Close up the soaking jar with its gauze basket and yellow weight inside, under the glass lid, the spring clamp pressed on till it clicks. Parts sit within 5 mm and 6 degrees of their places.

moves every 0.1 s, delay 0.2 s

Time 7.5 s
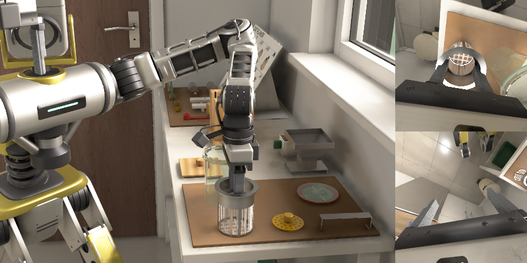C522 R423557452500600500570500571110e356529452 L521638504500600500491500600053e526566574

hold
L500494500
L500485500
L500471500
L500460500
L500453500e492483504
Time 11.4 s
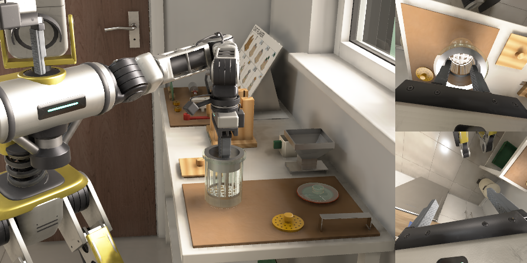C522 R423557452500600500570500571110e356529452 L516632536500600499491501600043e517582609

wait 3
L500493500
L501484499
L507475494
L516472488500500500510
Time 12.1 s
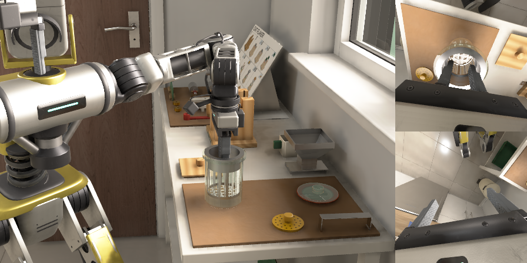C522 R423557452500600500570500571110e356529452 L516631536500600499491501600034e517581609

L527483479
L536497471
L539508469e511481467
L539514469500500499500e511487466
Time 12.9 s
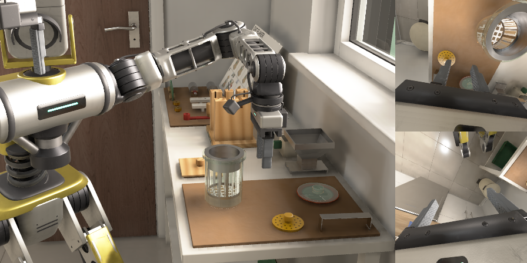C522 R423557452500600500570500571110e356529452 L538626519500600500491500600044e524570588

L518527487
L510518492
L504509497
hold
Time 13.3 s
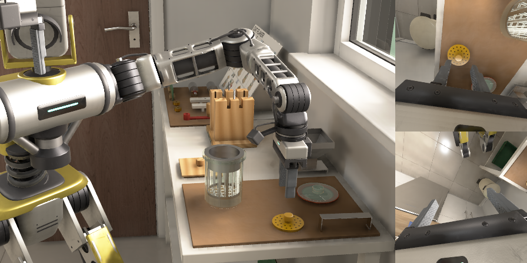C522 R423557452500600500570500571110e356529452 L550639509500600501491499600044e528573576

hold
hold
L501506500
L501512499
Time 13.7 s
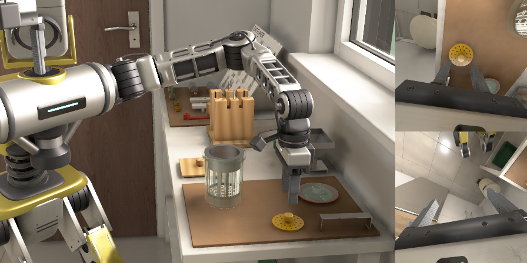C522 R423557452500600500570500571110e356529452 L552642508501600500491500600044e528573575

L500521500500501501500
L500527500
L500524500
L500517500e501503496
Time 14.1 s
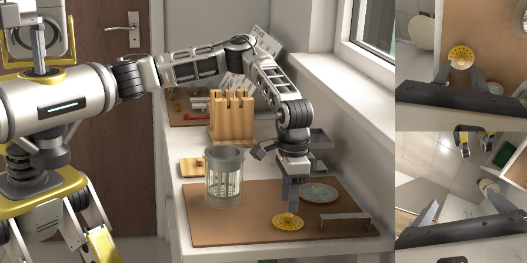C522 R423557452500600500570500571110e356529452 L552647508500600500491500600044e529576574

L500511500
L500507500
L500505500
L500502500
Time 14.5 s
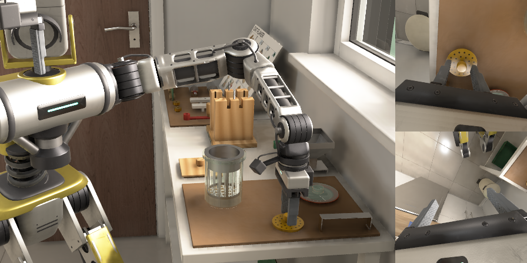C522 R423557452500600500570500571110e356529452 L552656508500600500491500600044e529578572

hold
L500500500500500500467
L500501500
hold
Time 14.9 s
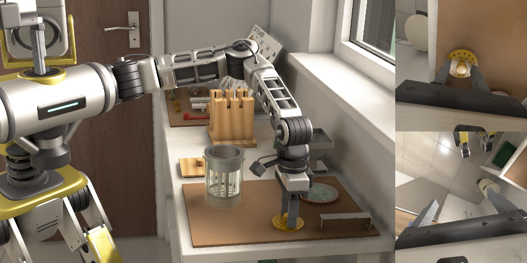C522 R423557452500600500570500571110e356529452 L552657508500600500491500600044e529578572

hold
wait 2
L499494501
L499484501
L498469502
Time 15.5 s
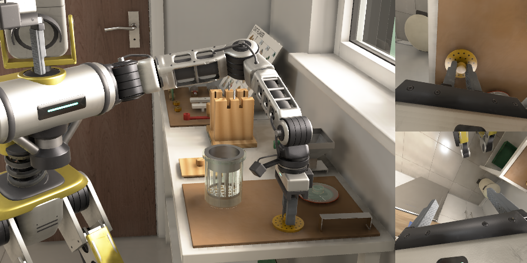C522 R423557452500600500570500571110e356529452 L552657508500600500491500600021e529579572

L495458504
L493451505
L492450506e493480511
L488451509
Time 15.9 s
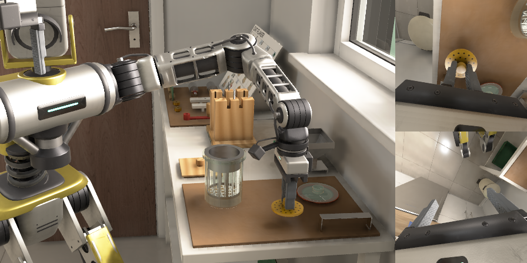C522 R423557452500600500570500571110e356529452 L551645509500600500492500600021e528574576

L482455514
L474465521
L466477527
L462490531
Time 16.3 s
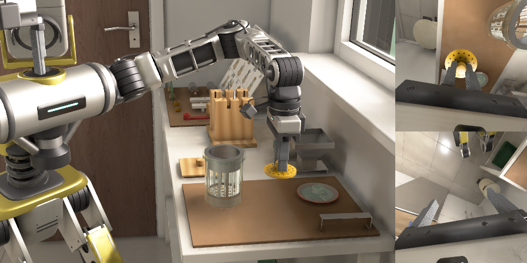C522 R423557452500600500570500571110e356529452 L545623513500600500492500600021e525567583

L460500532
L461505531
L464506528
L473505521e491511520
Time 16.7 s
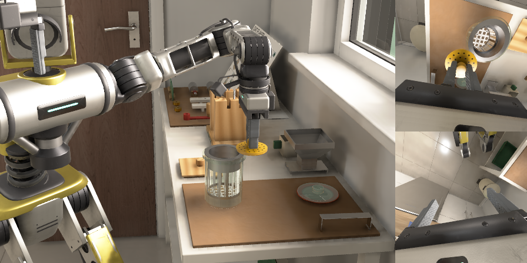C522 R423557452500600500570500571110e356529452 L529617526500600500492500600021e521571597

L483503513
L492502506
hold
hold
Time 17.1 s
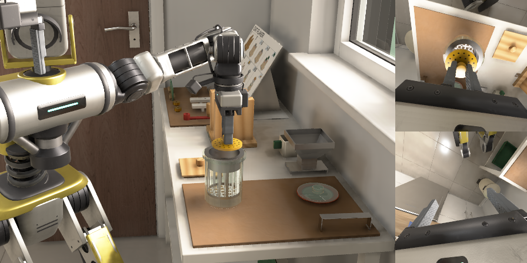C522 R423557452500600500570500571110e356529452 L517619536500600500492500600021e517577607

hold
L499505501
L498511501
L499515501
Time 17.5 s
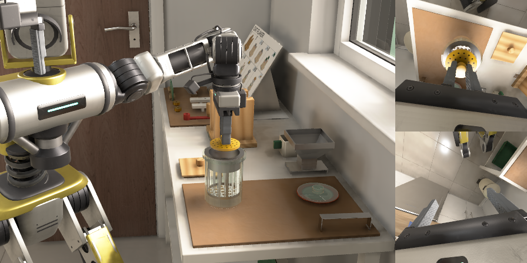C522 R423557452500600500570500571110e356529452 L517620536500600500492500600021e517577607

L500517500
L500517500
L500516500
L500512500
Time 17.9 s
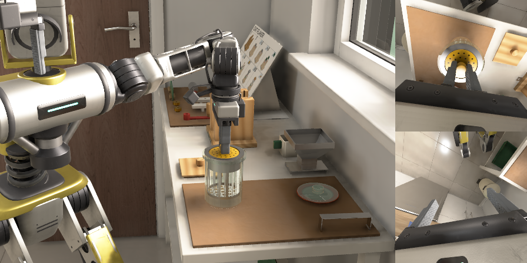C522 R423557452500600500570500571110e356529452 L516626536500600500492500600021e517579608

L500507500
L500504500
L500503500500500500511
hold
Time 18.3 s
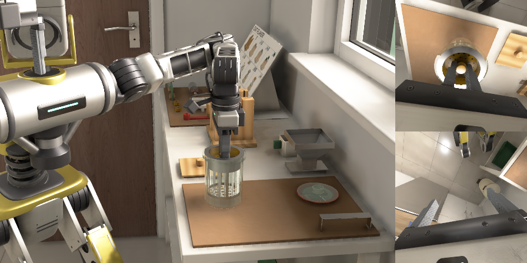C522 R423557452500600500570500571110e356529452 L516631536500600500492500600021e517581608

L500501500
hold
hold
hold
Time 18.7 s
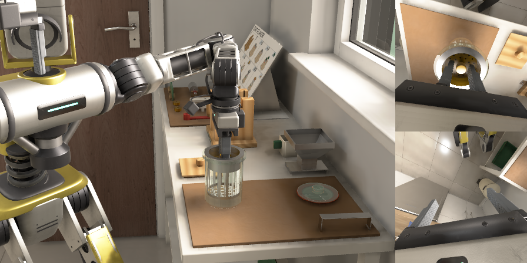C522 R423557452500600500570500571110e356529452 L516632536500600500492500600032e517581608

L500493500
L501485500
L509476501500500499500
L519473502500500498519
L533482504500500497500
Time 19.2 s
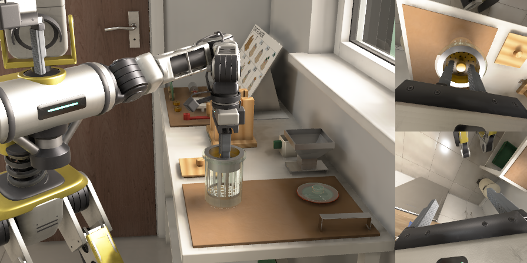C522 R423557452500600500570500571110e356529452 L517629536500600500492500600032e517581608

L545494505500500496500
L550503506501500496500
L550508506501500496500e502497496
L550513506501500495500e502498497
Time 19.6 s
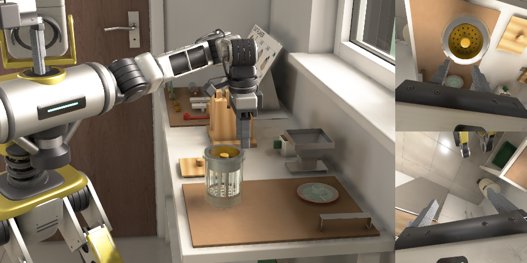C522 R423557452500600500570500571110e356529452 L530621538504600500492501600051e517580608

L549516506500500495500e503498495
L547521506500500495500e505500492
L545525505500500495500e506503491
L541528504501500495500e506505491
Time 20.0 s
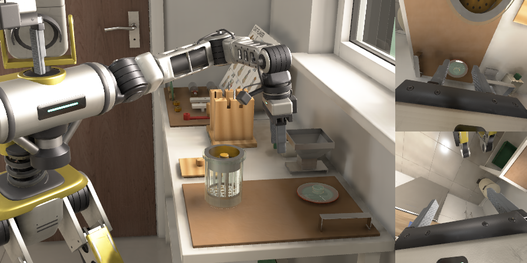C522 R423557452500600500570500571110e356529452 L549625540509600501492500600051e518579606

L536528504500500495500
L525521502
L515514502500500498500
L507507500
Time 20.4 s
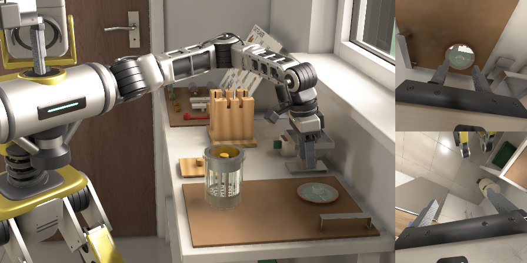C522 R423557452500600500570500571110e356529452 L570638542516599501491500600051e521581602

hold
L501500500
hold
L500501500
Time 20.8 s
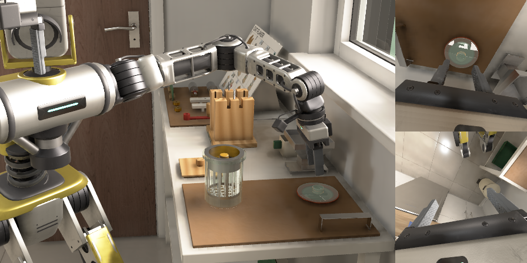C522 R423557452500600500570500571110e356529452 L574642543517599501491500600051e522581600

L500506500
L502512500
L504520500
L504526500
L504524500
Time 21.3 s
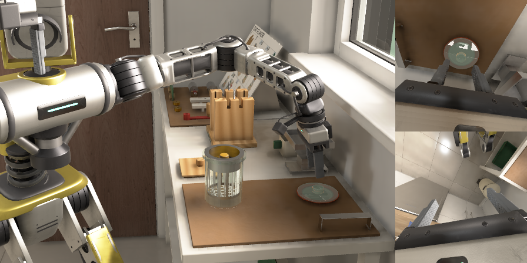C522 R423557452500600500570500571110e356529452 L575643543517598501491501600051e522581600

L503517500
L502511500
L501507500
L501504500
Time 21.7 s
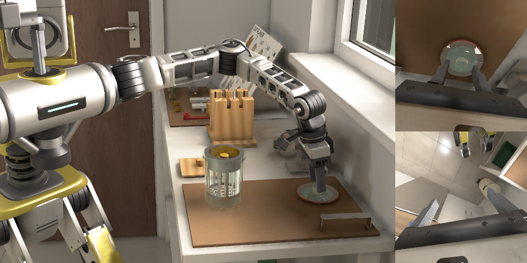C522 R423557452500600500570500571110e356529452 L576654543517598501491500600051e524583597

L500502500
hold
L500500500501500500467
L500501500
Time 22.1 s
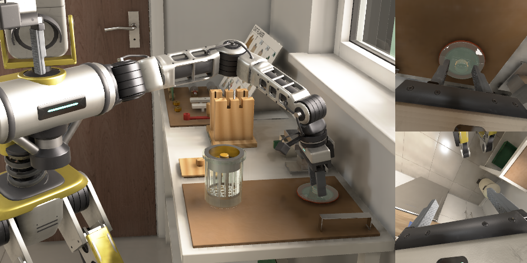C522 R423557452500600500570500571110e356529452 L577656543517598501491501600051e524584597

hold
hold
hold
hold
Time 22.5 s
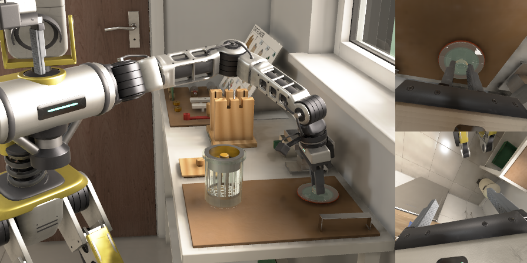C522 R423557452500600500570500571110e356529452 L577656543517598502491500600026e524584596

L499495500
L497487500
L489475498
L480467498
L475463497
L472461497500500500500
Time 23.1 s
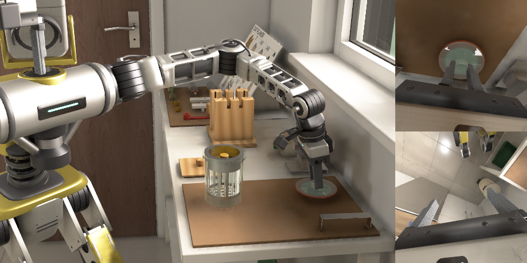C522 R423557452500600500570500571110e356529452 L576652543517598502491500600026e523583599

L471460496
L469461496
L466464496
L464468496
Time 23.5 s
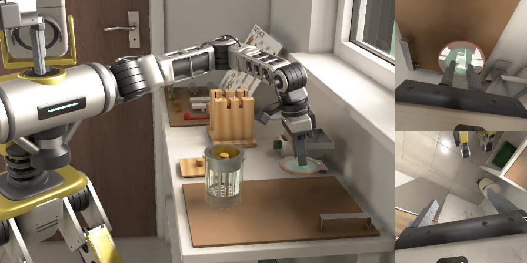C522 R423557452500600500570500571110e356529452 L563634541518598501492500600026e520582605

L460474495
L456479495
L454486495
L453492494
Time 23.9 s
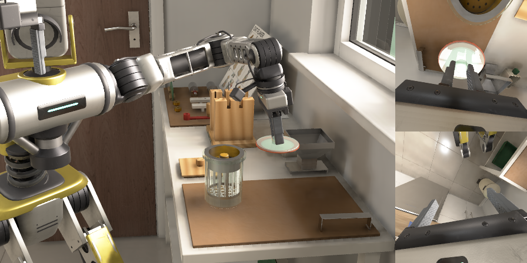C522 R423557452500600500570500571110e356529452 L549621540518598501492500600026e518581607

L454498494
L458503495
L469504496
L481503497
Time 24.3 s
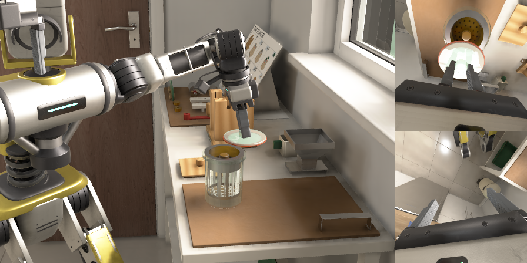C522 R423557452500600500570500571110e356529452 L529616538518598502492500600026e518579606

L491501499
L497500500
L499500500
hold
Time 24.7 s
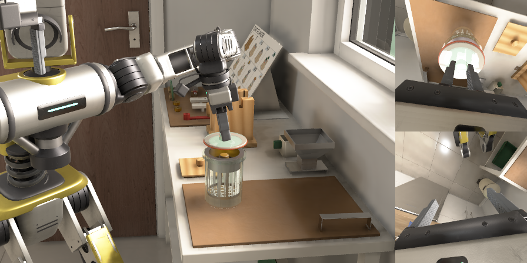C522 R423557452500600500570500571110e356529452 L517617537518598502492500600026e519578605

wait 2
L500505500e499499502
L500510500e499501503
L500511500e500504502
L500511500e500504502
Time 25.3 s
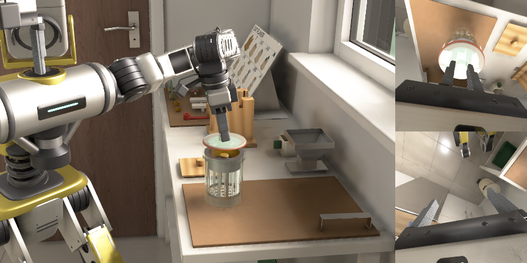C522 R423557452500600500570500571110e356529452 L517618537517598502492500600026e519578605

L500509500e499501503
L500506500e500502501
L500503499e501502500
L500502500500500500516
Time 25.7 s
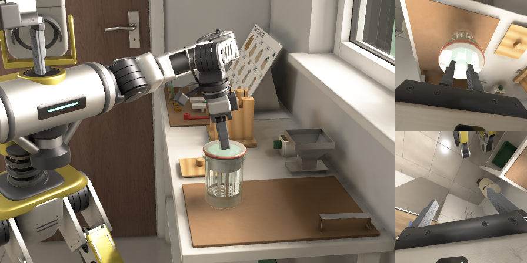C522 R423557452500600500570500571110e356529452 L517623537517598502492500600026e518579606

L500501500
L500501500
hold
hold
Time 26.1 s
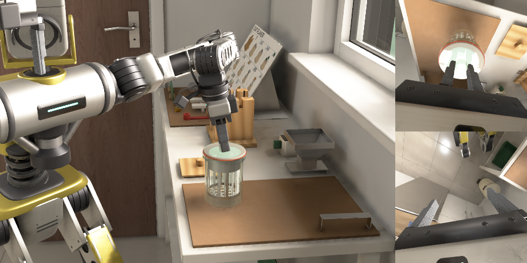C522 R423557452500600500570500571110e356529452 L517624537517598502492500600026e518579606

hold
hold
hold
L500493500
L502486499
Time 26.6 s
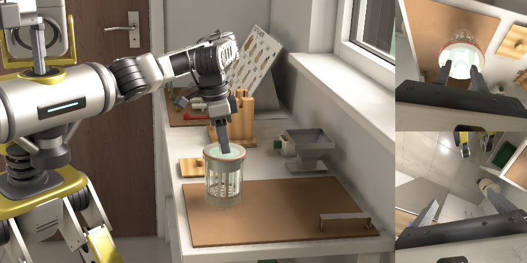C522 R423557452500600500570500571110e356529452 L517624536517598502492500600042e518580606

L512481493
L523480487500501502500
L532489482500502503500
L538501479500502503500e507490483
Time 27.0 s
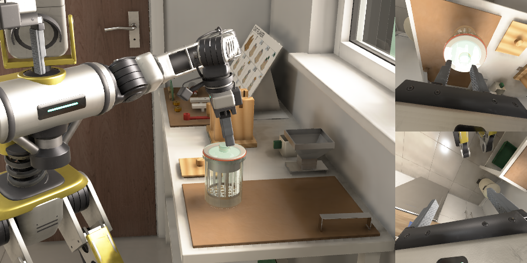C522 R423557452500600500570500571110e356529452 L520618534517599502492500600042e519578605

L540512478499501503500
L540517478499501503500
L539520478500502503500
L539521478500502503500
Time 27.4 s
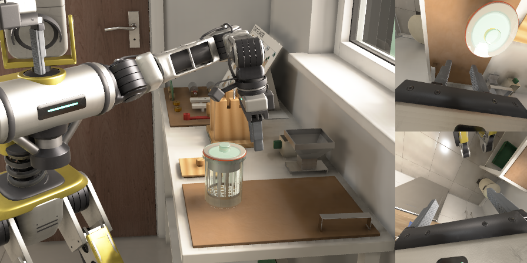C522 R423557452500600500570500571110e356529452 L537619525511599501494500600042e522574597

L539521478499502503500
L539520478499502502500e508500469
L539520478499501502500
L539520479500501503500
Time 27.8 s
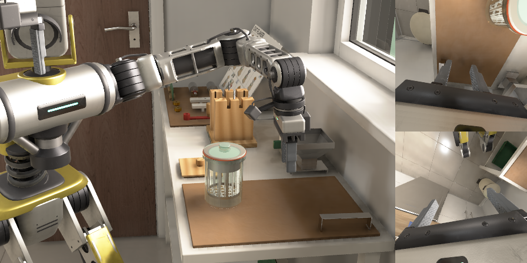C522 R423557452500600500570500571110e356529452 L554628515506600500497500600042e526574585

L537520480500502503500
L534517481499502502500
L525513486
L515508491500500500500
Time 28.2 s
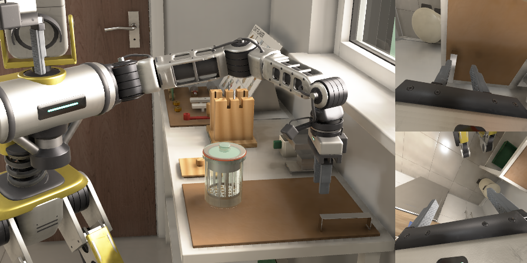C522 R423557452500600500570500571110e356529452 L569635507501600500499500600042e529576568

L507504496
hold
L501500500
hold
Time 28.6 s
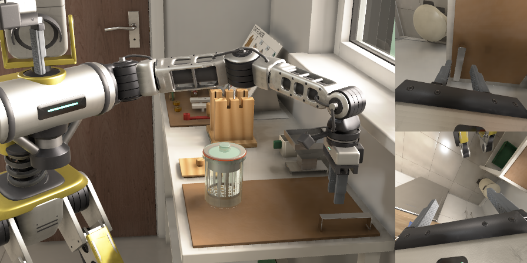C522 R423557452500600500570500571110e356529452 L576639503500600500500500600042e529580557

hold
L500505499500499500500
L500511499500498500500
L500520499500497500500
L500525499500496500500
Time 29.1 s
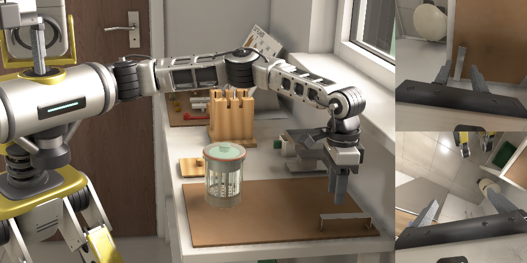C522 R423557452500600500570500571110e356529452 L576640502500600500499500600042e529580557

L500522499
L499516499
L499510500
L500506500
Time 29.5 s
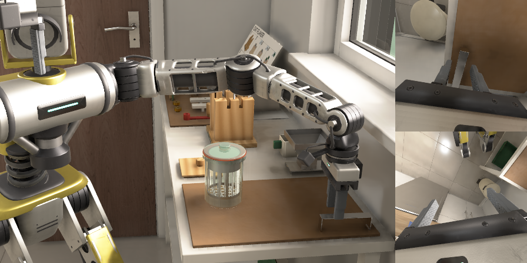C522 R423557452500600500570500571110e356529452 L576649502500600500494500600042e530584556

L501504500
hold
hold
L500500500500500500468
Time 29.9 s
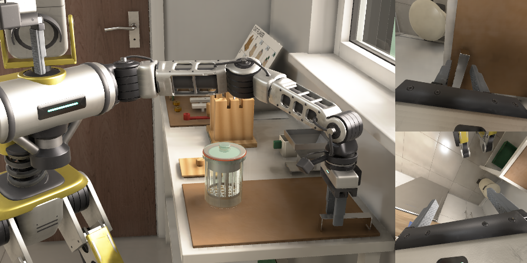C522 R423557452500600500570500571110e356529452 L576653502500600500494500600042e530586556

hold
L500501500
hold
hold
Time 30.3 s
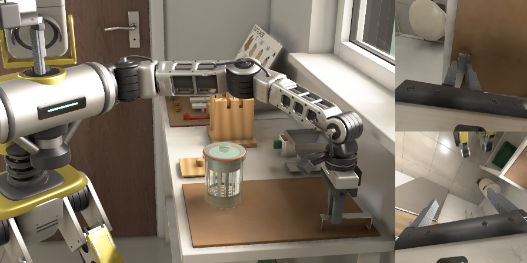C522 R423557452500600500570500571110e356529452 L576653502500600500494500600019e530586556

hold
L499494501
L496486502
L488475506
L480466510e499478527
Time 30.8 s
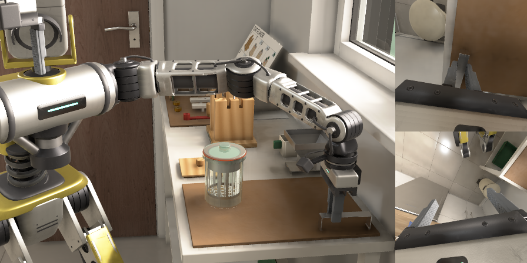C522 R423557452500600500570500571110e356529452 L576651502500600500494500600019e530586556

L475461513e497476531
L472460514500500501500
L471460515
L471460515
